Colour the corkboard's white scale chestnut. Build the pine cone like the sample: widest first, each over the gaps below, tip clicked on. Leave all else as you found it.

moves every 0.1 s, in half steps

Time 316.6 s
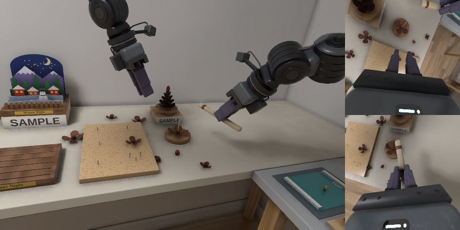C524 R539559389458580544574502567015e641478370 L487549392543590505549481415021e419461330

R544564500498580498500 L420542498478410518500
R544562498498580498500 L418542495483408517500
R543560495498576498500 L418540495487408515500
R537552495500566498500 L420540498491408511500
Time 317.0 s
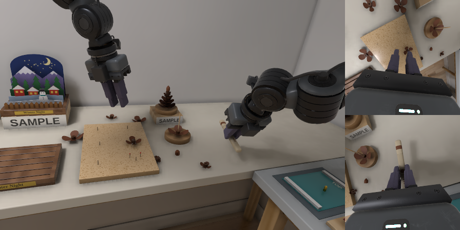C524 R549572389490581558599502514015e627490359 L469558391524596514593481469021e417465322

R526544496500552498500 L422538498495408510500
R516536497500534498500 L420540496501406510500
R508528499500516500500 L422538496505406510500
R504522500500506500500 L424536494505410508500
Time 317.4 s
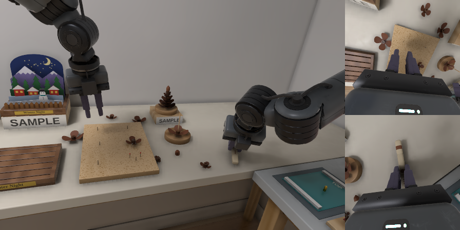C524 R554582388511581558598501481015e619495353 L452567391504598522592488538021e416469314

R502518502500502500515 L426534496505414508500
R498510500 L440532497505430508500
L458530495504452506500
L478526496502474502500
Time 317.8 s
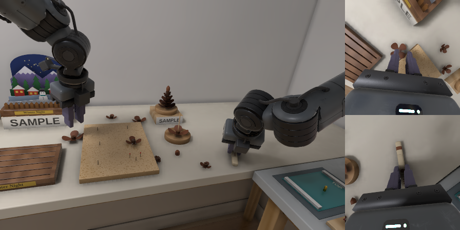C524 R554584389511581557598501479015e618496352 L437574390485596522557490582021e419473311

R500502500 L492522499
L500514500
L502504500
hold
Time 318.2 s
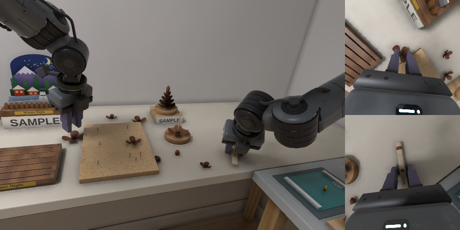C524 R554585389511581557598501480030e618496352 L435578389483596521551490586021e421475311

hold
R500490500
R500476500
R500458502
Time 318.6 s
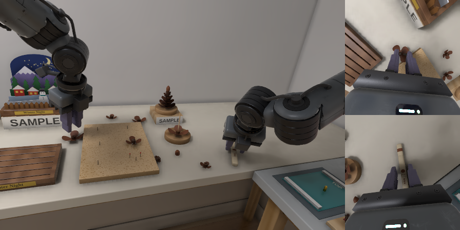C524 R554581389511581557598501480030e618495353 L435578389483596521551490586021e421474311

R500446500
R498454500
R500470500
R500486500e495496518
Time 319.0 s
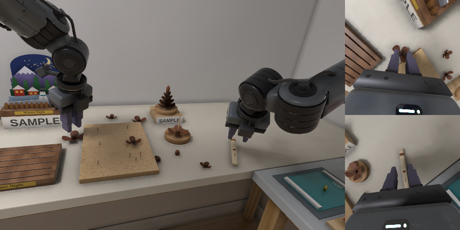C524 R554572389511581557598501480030e618494359 L435578389483596521551490586021e421474311

hold
hold
hold
R500500500 L496510500502500502500
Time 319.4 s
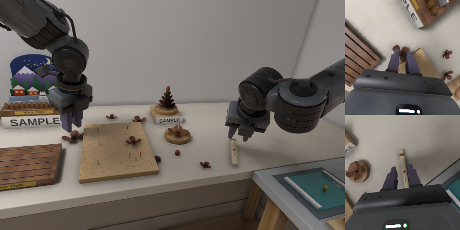C524 R554572389511581557598501480030e618493360 L435578389483596522551490586021e421474311

L494520502502500504500
L496524500
L496522502500500502500
L496520502
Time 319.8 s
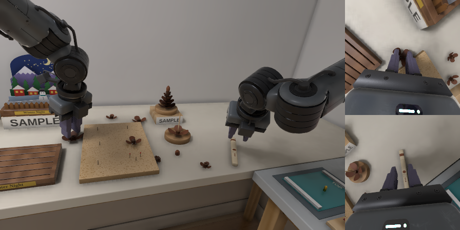C524 R554572389511581558598501480030e618493360 L434583389481596522551491585021e422476312

L498516500
L500510500
hold
hold
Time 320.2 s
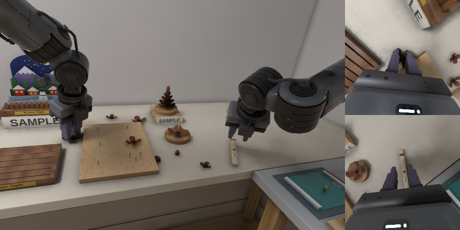C524 R554572389511581558598501480030e618493360 L434585390481596522551491585021e423477313

L500500500500500500488
hold
hold
hold
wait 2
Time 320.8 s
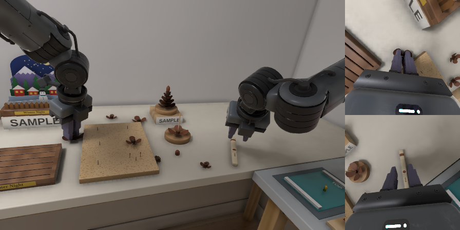C524 R554572389511581558598501480030e618493360 L434585390481596522551491585011e423477313

hold
hold
L500488500
L502478500
L518472503502508502500
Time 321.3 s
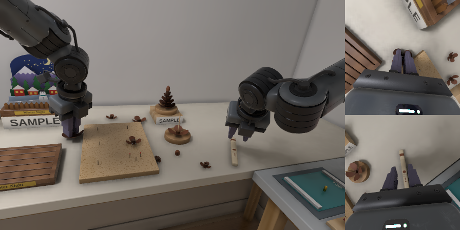C524 R554572389511581558598501480030e618493360 L435582390481596522552491585011e422476312

L542474507502516502500
L567474509502526502500
L587474513502534504500
L597474516502536506500
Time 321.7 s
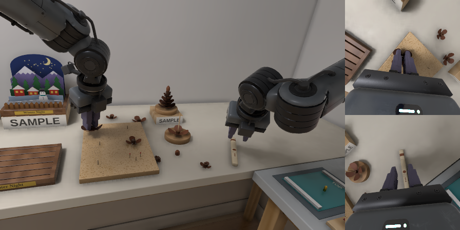C524 R554572389511581557598501480030e618493360 L450576392483595527569491572011e422475313

L601472516502538506500
L603472516502538504500
L601472516502538504500
L601474514502538504500
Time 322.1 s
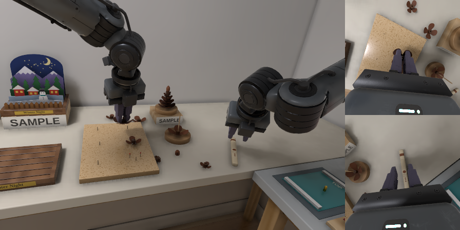C524 R554572389511581558598501480030e618493360 L470570395488594532585493552011e427477320

L601474514502538504500
L599472514502538504500
L599472514500538506500
L601472514502538506500
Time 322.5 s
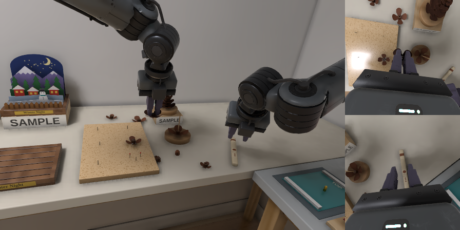C524 R554572389511581558598501480030e618493360 L495564399495593536598497522011e434478329

L599474514502538504500
L581478511500532504500
L563484509500524502500
L538498505502514502500
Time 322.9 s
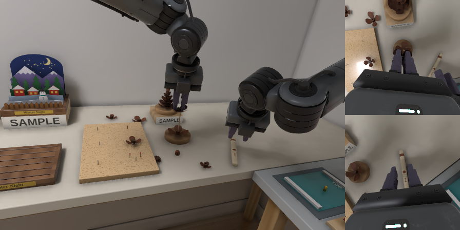C524 R554572389511581558598501480030e618493360 L512560401500593537600500500011e443478337

L516510501502506500500
L504508500500502500500
hold
hold
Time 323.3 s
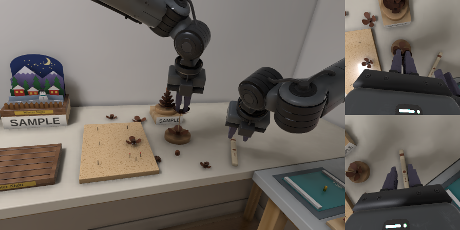C524 R554572389511581558598501480030e618493360 L513561401500593538600500498011e444478338

hold
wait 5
L500502506
L501502512
L501502516
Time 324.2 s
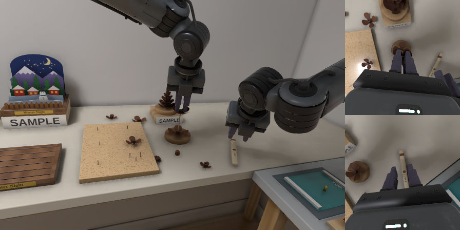C524 R554572389511581557598501480030e618493360 L512561402500593537600500498011e445478339

L501502516
L499502516
L501502512
L502504506
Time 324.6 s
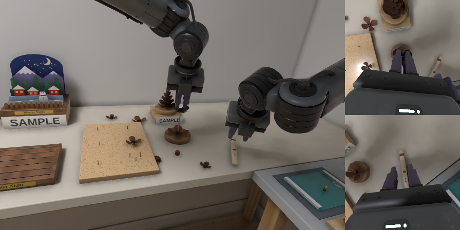C524 R554572389511581558598501480030e618493360 L512562406500593538600500498011e446477340

L500506502
L498508500
L500508500
L500508500
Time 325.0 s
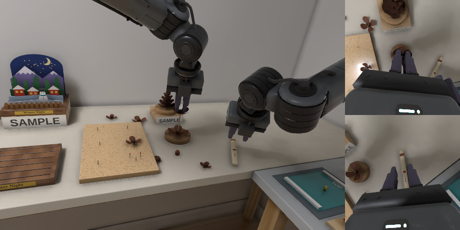C524 R554572389511581558598501480030e618493360 L512563406500593538600500498011e447477341

L500506500
hold
hold
hold
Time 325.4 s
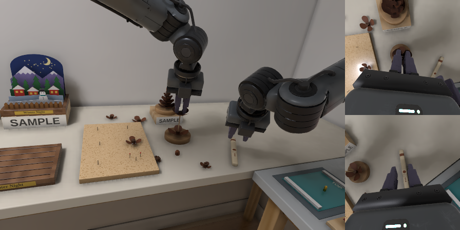C524 R554572389511581558598501480030e618493360 L512564406500593538600500498011e447477341

L500510500
L500522500
L500536500
L502544500
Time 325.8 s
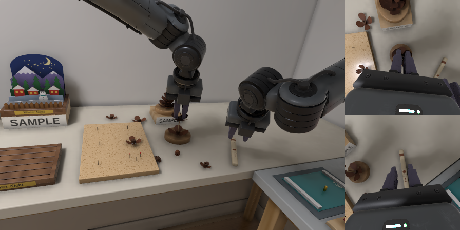C524 R554572389511581558598501480030e618493360 L512570406500593537600500498011e448478341

L500546500
L500542500
L500530500
L500516500500500500508
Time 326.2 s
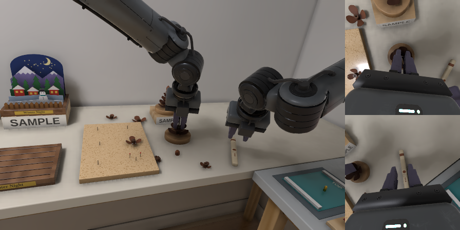C524 R554572389511581558598501480030e618493360 L512578406500593537600500498011e452479341

L500506500
L500502500
hold
hold
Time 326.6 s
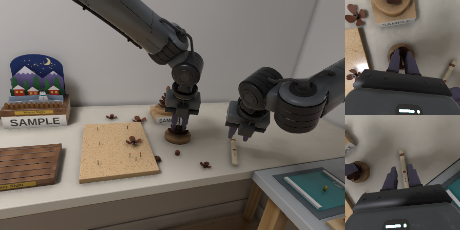C524 R554572389511581558598501480030e618493360 L512578406500593537600500498019e452479341

hold
L500498500
L500488500
L500474500
L498452500
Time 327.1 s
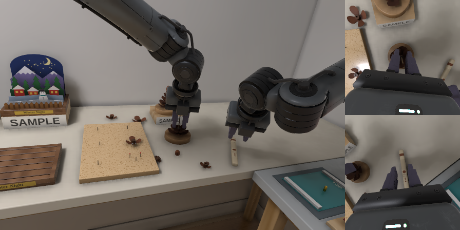C524 R554572389511581558598501480030e618493360 L513576406500593537600500498019e451479341

L496436502
L485434513500504500500
L468450524500508500500
L445486538500512500500e470480502
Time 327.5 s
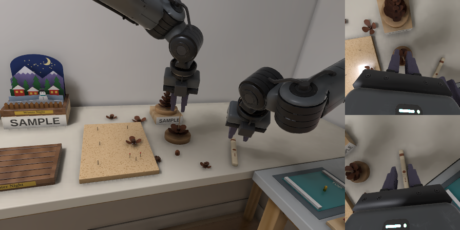C524 R554572389511581558598501480030e618493360 L509563408502593538600500495019e444475341

L430518551500514500500
L423534554500516500500
L425534556500516498500
L426534552500516500500
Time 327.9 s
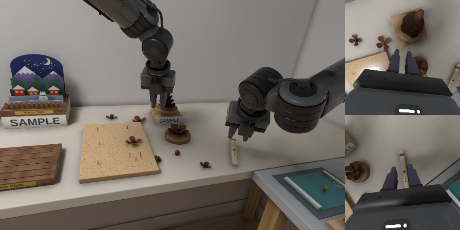C524 R554572389511581558598501480030e618493360 L493568420506593537599500484019e441471343

L430532549500514500500
L447528538500512500500
L464524525500508500500
L481524513
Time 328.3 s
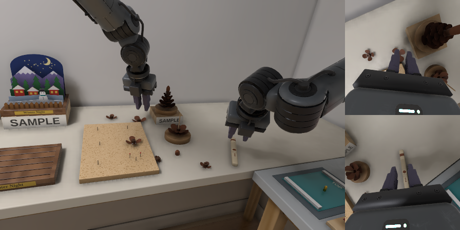C524 R554572389511581558598501480030e618493360 L481575428509593536597500475019e444469347

L494522504
L500514498
hold
hold
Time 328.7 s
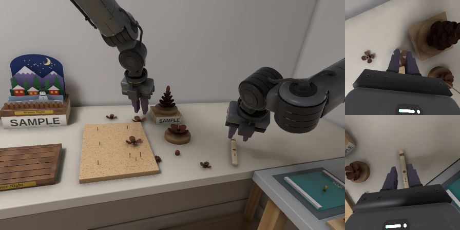C524 R554572389511581558598501480030e618493360 L480578429509593536597500475019e446470347

hold
hold
L498510502
L496520502
L498524500
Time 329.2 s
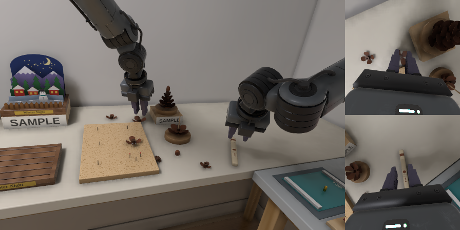C524 R554572389511581558598501480030e618493360 L480580429510593536597500475019e448471348

L498524500
L500520500
L498516500
L500508500
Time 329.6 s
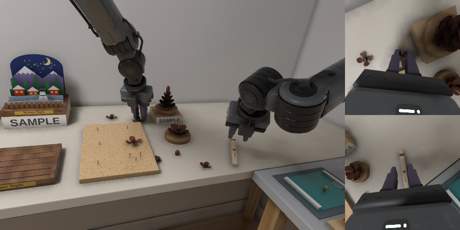C524 R554572389511581558598501480030e618493360 L479584429509593536597500475019e452473348

hold
hold
L498500500500500500490
hold
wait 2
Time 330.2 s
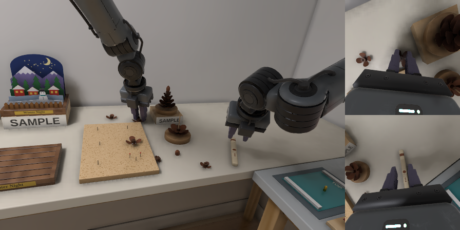C524 R554572389511581558598501480030e618493360 L479585429510593536597500475019e452473348

hold
hold
hold
hold
L500490500
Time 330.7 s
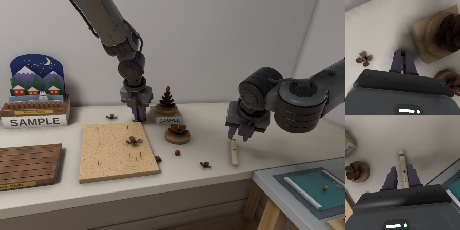C524 R554572389511581558598501480030e618493360 L479584429510593536597500475011e452473348

L500478500
L504466496500504500500
L511456491500506500500
L519440486500510500500
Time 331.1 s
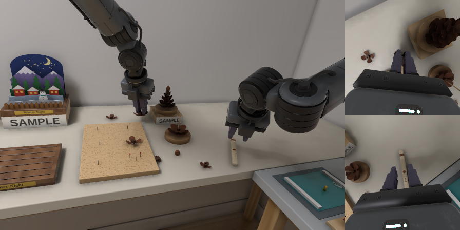C524 R554572389511581558598501480030e618493360 L480578428510593536596500473011e445470347

L528428478500514500500
L539426467500518500500
L550432458500524500500
L562454447498530500500
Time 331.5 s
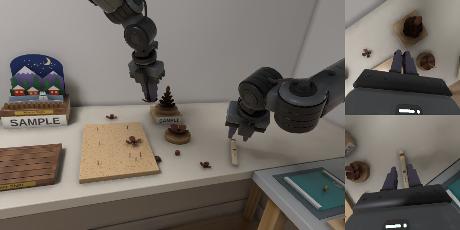C524 R554572389511581557598501480030e618493360 L488562421515593535592500460011e434464345

L571478440498534500500
L576494434500536500500
L573500438500536498500
L560502449500530498500
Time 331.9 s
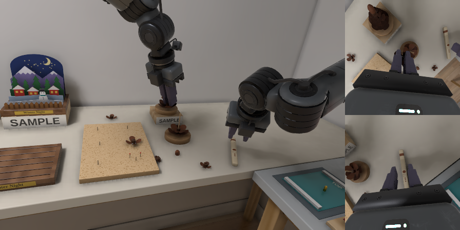C524 R554572389511581557598501480030e618493360 L506559406524593529576500435011e433464344

L545502462500522500500
L526508476500512500500
L511514491
L502510498498502500500
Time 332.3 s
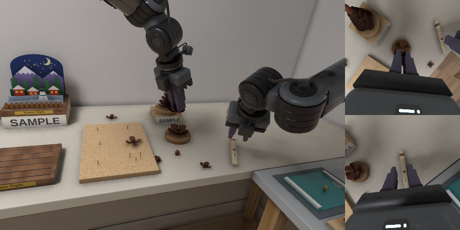C524 R554572389511581557598501480030e618493360 L511561402526593527571500429011e435465344

L500502500
hold
hold
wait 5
L504502504
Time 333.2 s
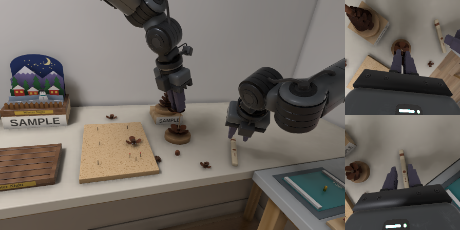C524 R554572389511581558598501480030e618493360 L511561402527593526570500429011e435465344

L509502509
L513502513
L513500513
L511500511
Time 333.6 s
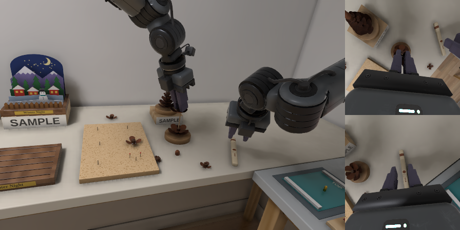C524 R554572389511581558598501480030e618493360 L513561404527593526570500429011e438466346

L509502509
L505504506
L502506502
L500508500
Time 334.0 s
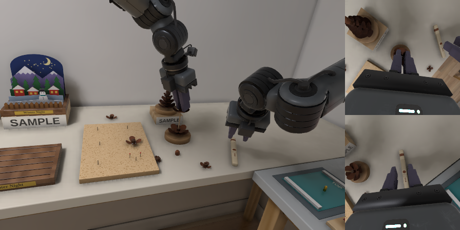C524 R554572389511581558598501480030e618493360 L514562406527593526570500429011e440466347

L500508500
L500506500
L500506500
hold
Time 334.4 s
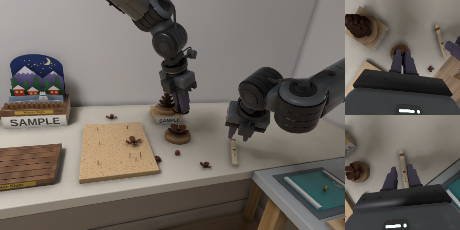C524 R554572389511581558598501480030e618493360 L514564405527593526570500429011e440467347

hold
hold
L500508500
L500518500
L500530500
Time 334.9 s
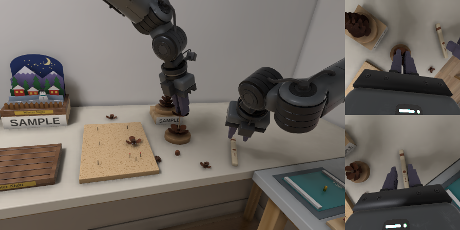C524 R554572389511581558598501480030e618493360 L514566405527593526570500429011e441467347

L500538500
L500540500
L500534500
L500524500
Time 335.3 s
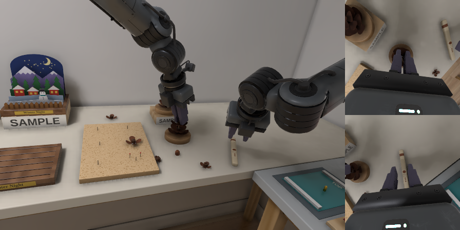C524 R554572389511581557598501480030e618493360 L514574406527593526570500429011e445471347

L500514500500500500508
L500506500
L500502500
hold
